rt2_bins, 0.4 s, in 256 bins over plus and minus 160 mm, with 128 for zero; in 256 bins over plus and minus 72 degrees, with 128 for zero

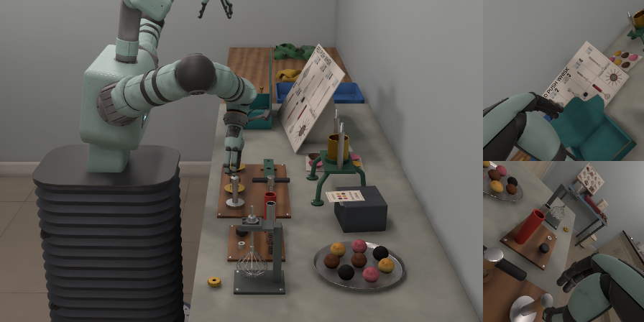R 375 -267 111, 0 0 -100, -26 -97 0, 33, tips 13 16 104, 18 62 105, 3 62 105. L 294 399 390, 0 0 -100, -100 0 0, 81, tips 13 10 103, 18 -89 104, 3 -90 105. Base. Camera 420 -1921 827, -2 92 -39, 100 1 -1

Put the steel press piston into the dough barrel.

0 128 128 117 128 128 128 150 128 128 128 128 128 128 128 128 128 128 128 128 128 128 128 0 128 128 128 128 128 128 128 128 128 128 128 128
